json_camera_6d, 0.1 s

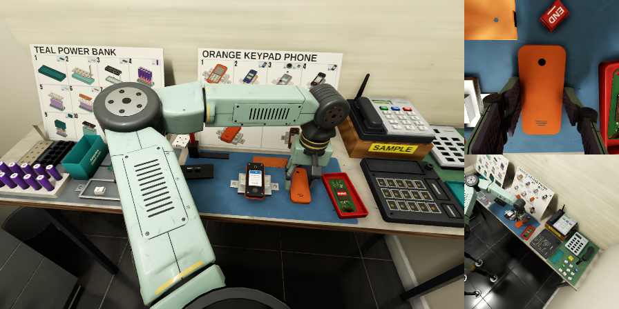R 189 75 630, 0 70 71, 99 8 -8, 51. Base. Head 4 45. Camera 1321, 0 -70 -71
{"arm": {"position": [0.189, 0.075, 0.630], "rotation": [0.108, -0.707, 0.699, 0.994, 0.075, -0.077], "gripper": 0.051}, "base": [0.000, 0.000, 0.000], "head": [0.065, 0.790]}

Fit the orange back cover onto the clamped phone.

{"arm": {"position": [0.189, 0.072, 0.627], "rotation": [0.108, -0.707, 0.699, 0.994, 0.075, -0.077], "gripper": 0.042}, "base": [0.000, 0.000, 0.000], "head": [0.064, 0.789]}
